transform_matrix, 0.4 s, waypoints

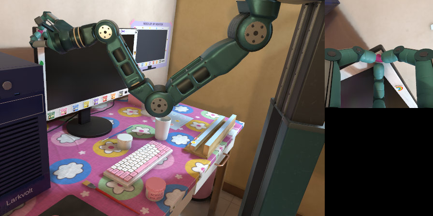R 722 62 446, 93 -36 2, -32 -80 50, 12, tips 0 -14 136, 12 7 137, -13 7 136. Base. Camera 188 798 548, 14 -92 -36, -98 -19 11
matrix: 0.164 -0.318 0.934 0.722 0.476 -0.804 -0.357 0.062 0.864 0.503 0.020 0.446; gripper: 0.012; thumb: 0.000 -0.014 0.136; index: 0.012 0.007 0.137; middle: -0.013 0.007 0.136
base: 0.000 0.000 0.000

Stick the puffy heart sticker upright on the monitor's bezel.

matrix: 0.162 -0.320 0.934 0.727 0.476 -0.803 -0.358 0.061 0.864 0.503 0.022 0.446; gripper: 0.000; thumb: 0.000 -0.008 0.133; index: 0.006 0.001 0.132; middle: -0.005 0.001 0.131
